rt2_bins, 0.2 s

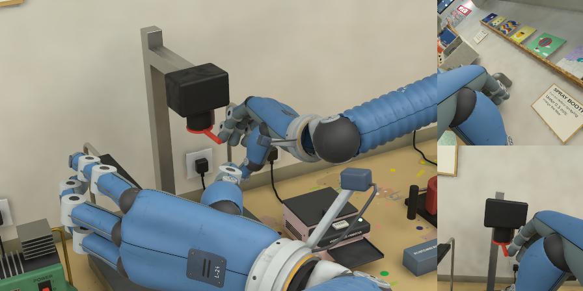R 695 -589 1340, 62 -12 -77, 39 -80 44, 80, tips 26 22 198, 36 128 200, 7 128 200, -22 129 194. L 585 -44 1616, 57 -81 -10, -81 -55 -18, 154, tips 26 17 196, 37 -167 199, 7 -168 200, -22 -169 194. Camera 243 595 2029, 33 -82 -46, -93 -36 -4

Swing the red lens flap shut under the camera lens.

0 128 128 128 128 128 128 123 128 128 128 128 127 128 128 128 128 128 128 128 128 128 128 128 128 128 0 128 128 128 128 128 128 128 128 128 128 128 128
